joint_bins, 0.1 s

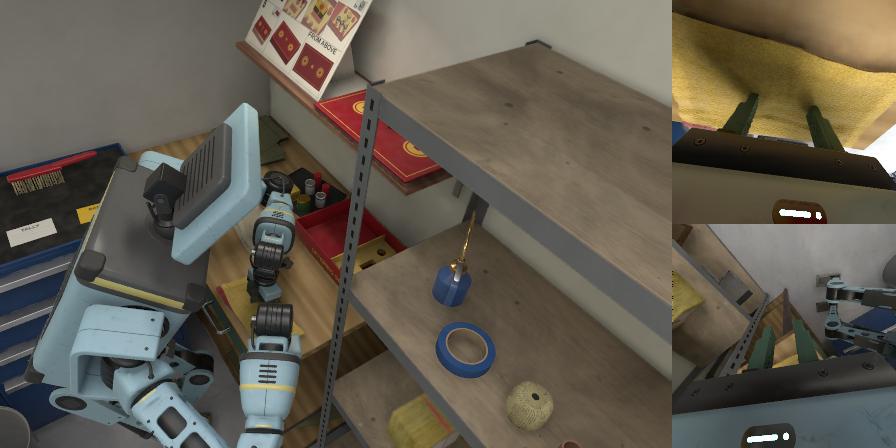R joints 105 51 -61 137 -84 109 -10, 353 -210 151, 0 0 -100, -100 -8 0, 26. L joints 98 31 -85 131 -101 92 127, 310 75 23, -13 -7 -99, 47 -88 0, 65. Torso joints 373. Base. Camera 354 -795 1182, 12 72 -68, 99 -9 9

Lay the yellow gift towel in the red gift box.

128 128 128 128 128 128 128 60 128 128 128 128 128 128 128 150 128 128 128 128
